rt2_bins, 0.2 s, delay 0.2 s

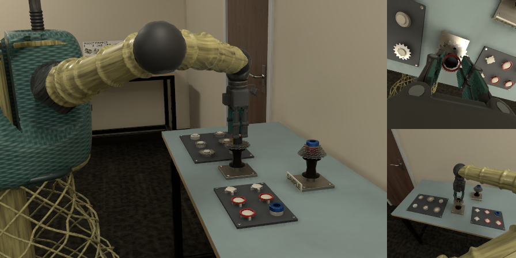R 608 -400 153, 0 1 -100, -21 -98 -1, 38. Base. Camera -96 -1577 564, 40 87 -28, 91 -42 -3

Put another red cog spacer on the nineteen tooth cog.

0 128 129 126 128 128 128 191 128 128 128
